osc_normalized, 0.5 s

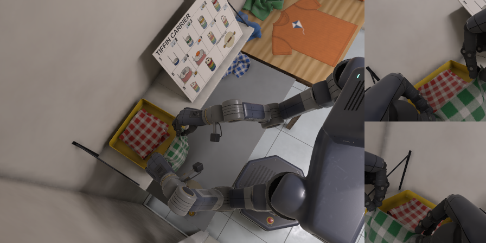R 490 189 509, 23 42 -88, 91 23 35, 0, tips 15 38 125, 24 51 126, 6 54 124, -10 43 56, -22 42 51. L 490 311 505, 31 -22 -93, -93 16 -34, 0, tips 16 -37 126, 18 -51 126, 8 -50 125, -10 -43 56, -22 -42 51. Base. Camera 204 371 1484, 29 -21 -93, -82 -56 -13

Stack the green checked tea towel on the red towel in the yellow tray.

[0.238, 0.015, -0.077, -0.014, 0.073, 0.001, 1.00, 0.000, 0.000, 0.000, 0.000, 0.000, 0.000, 0.000, 0.000, 0.000, 0.000, 0.000, 0.000, 0.000, 0.000, 0.000, 0.238, 0.009, -0.077, 0.008, 0.070, -0.003, 1.00, 0.000, 0.000, 0.000, 0.000, 0.000, 0.000, 0.000, 0.000, 0.000, 0.000, 0.000, 0.000, 0.000, 0.000, 0.000, 0.000, 0.000, 0.000]
